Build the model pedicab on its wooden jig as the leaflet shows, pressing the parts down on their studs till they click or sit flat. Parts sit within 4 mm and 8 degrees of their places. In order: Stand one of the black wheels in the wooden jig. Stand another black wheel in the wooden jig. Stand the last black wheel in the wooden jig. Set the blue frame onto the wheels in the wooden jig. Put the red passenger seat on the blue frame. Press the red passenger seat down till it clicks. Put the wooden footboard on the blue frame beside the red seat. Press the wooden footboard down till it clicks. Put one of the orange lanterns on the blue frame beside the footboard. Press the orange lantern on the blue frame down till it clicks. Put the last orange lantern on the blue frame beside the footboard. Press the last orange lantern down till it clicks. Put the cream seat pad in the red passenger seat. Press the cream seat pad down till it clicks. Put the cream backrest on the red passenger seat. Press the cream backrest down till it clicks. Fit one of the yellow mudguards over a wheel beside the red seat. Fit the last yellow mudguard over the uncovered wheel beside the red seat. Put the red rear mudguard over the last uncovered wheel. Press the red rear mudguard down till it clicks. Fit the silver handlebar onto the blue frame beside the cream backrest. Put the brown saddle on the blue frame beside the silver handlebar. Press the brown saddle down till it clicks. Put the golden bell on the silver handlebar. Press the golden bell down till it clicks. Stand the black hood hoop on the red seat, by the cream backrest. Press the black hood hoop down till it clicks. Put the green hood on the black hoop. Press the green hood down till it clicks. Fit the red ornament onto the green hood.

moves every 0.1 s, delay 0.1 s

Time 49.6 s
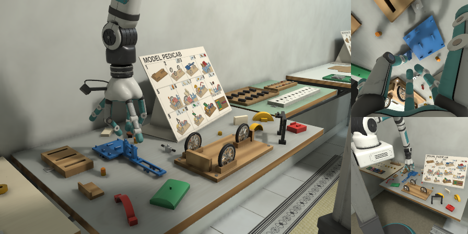C518 R464576451500600500572500569025t500480647i612463629m512516646r488517646l387463629e500421428

R501515499
R501509499
R501506500
hold
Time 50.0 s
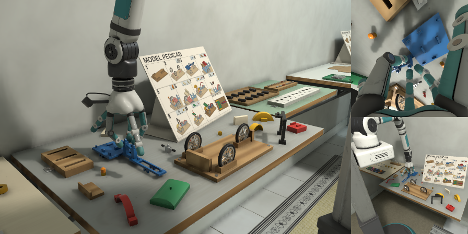C518 R465584451500600500572500569025t500480647i612463629m512516646r488517646l387463629e499428428

hold
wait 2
R501499499t500502500m499499500r500499500
Rt500505500m497496500r502496500
Rt500505500
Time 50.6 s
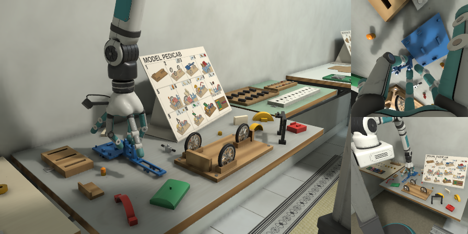C518 R464585451500600500572500569024t500481647i612463629m511516646r488517646l387463629e499429428

Rt500505500m497496500r503496500
Rt500505500m497496500r503496500
Rt500505500m497496500r503496500
Rt500501500m500499500r503496500
